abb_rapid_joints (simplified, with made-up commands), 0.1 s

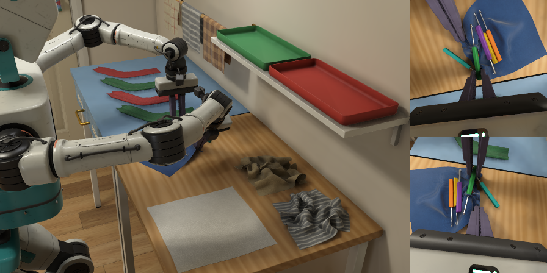R joints 96 18 -103 65 -52 58 -54, 571 32 798, 0 58 -82, 100 0 0, 2. L joints 108 24 -108 76 -72 85 -46, 543 142 824, 0 0 -100, -100 7 0, 14. Torso joints 198. Base. Camera 96 -1138 1554, 34 80 -50, 92 -39 0
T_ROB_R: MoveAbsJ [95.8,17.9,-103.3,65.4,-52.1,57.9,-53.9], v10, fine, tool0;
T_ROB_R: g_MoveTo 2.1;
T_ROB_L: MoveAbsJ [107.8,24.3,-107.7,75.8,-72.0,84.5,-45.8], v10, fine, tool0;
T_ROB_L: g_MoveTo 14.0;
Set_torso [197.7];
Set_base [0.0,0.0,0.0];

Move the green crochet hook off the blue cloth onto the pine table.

T_ROB_R: MoveAbsJ [96.0,18.5,-103.4,66.1,-52.1,58.0,-53.8], v30, fine, tool0;
T_ROB_R: g_MoveTo 0.0;
T_ROB_L: g_MoveTo 9.5;
Set_base [-0.1,0.0,0.0];
